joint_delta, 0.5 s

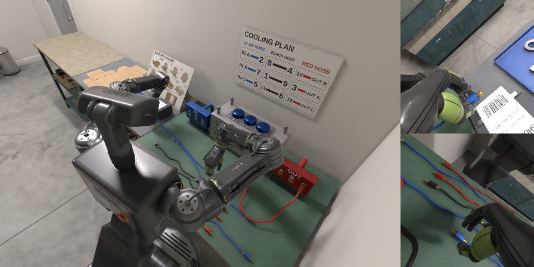R joints 99 23 -121 89 -50 80 63, 389 -119 53, 5 -8 -100, -98 18 -7, 31, tips 15 24 124, 24 69 125, 6 69 125, -10 40 66, -22 39 59. L joints 94 35 -114 43 -83 109 -13, 524 436 98, 8 3 -100, 94 -33 7, 10, tips 16 -34 124, 24 -61 125, 6 -57 124, -10 -43 56, -22 -42 51. Torso joints 447. Base. Camera -177 -389 922, 60 39 -70, 56 -83 2

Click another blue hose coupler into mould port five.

R500502500501499501497500t500500500i500500500m500500500r500500499l500500500 L502502500509498496509490t503473488i497513496m500513494r500501500l500500500 B500500500
